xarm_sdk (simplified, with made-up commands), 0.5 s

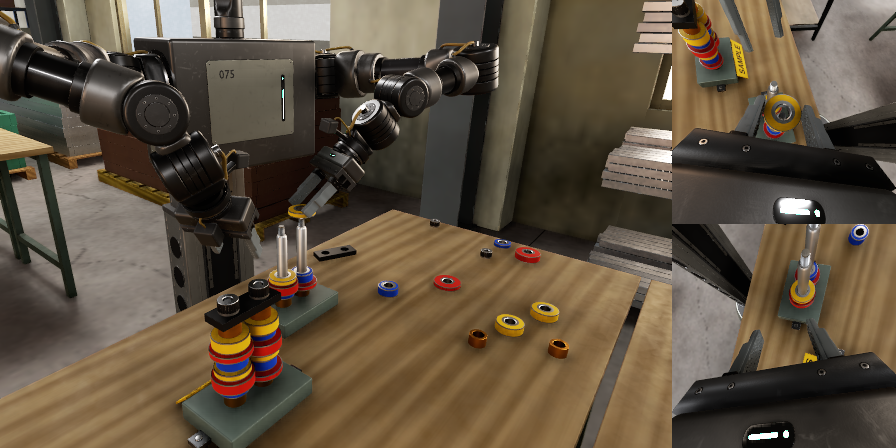R 381 -209 186, -31 49 -82, 84 54 1, 61. L 363 -53 221, -19 -72 -67, -97 26 0, 51. Base. Camera 1010 -575 518, -67 64 -37, 68 73 2
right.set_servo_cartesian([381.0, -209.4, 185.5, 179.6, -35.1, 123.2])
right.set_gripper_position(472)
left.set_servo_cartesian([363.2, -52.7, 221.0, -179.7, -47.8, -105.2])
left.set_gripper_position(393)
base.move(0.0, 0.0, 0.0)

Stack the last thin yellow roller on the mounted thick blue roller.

right.set_servo_cartesian([381.0, -209.6, 185.4, 179.6, -35.1, 123.2])
left.set_servo_cartesian([362.0, -51.7, 203.1, -180.3, -48.0, -104.8])
left.set_gripper_position(318)
